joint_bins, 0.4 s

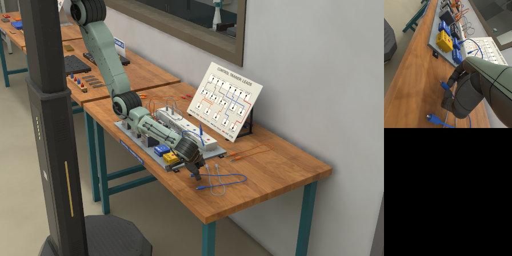R joints 74 25 58 42 -104 -145, 344 -422 24, 37 -8 -92, 40 91 8, 0, tips 22 42 128, 25 68 131, 8 54 76, -13 51 68. Torso joints 695. Base. Camera -577 -1845 1078, 48 76 -44, 85 -53 1

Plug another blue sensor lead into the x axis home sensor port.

128 127 133 129 125 131 1 128 128 128 128 128 128 128 128 128 128 128 128 128 128 128 128
